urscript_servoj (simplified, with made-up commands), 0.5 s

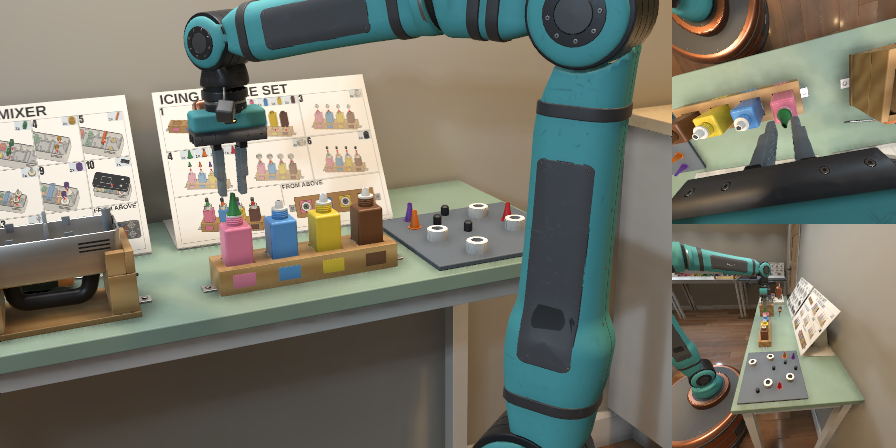R joints -13 -9 109 0 81 35, 547 108 164, 0 0 -100, 39 92 0, 20. Camera -494 848 506, 70 -64 -31, -68 -73 -4
servoj([-0.2187, -0.1634, 1.8988, 0.0004, 1.4067, 0.6148])
rq_move(208)

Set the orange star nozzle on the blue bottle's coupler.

servoj([0.0045, -0.2027, 1.9258, 0.0001, 1.4199, 0.3917])
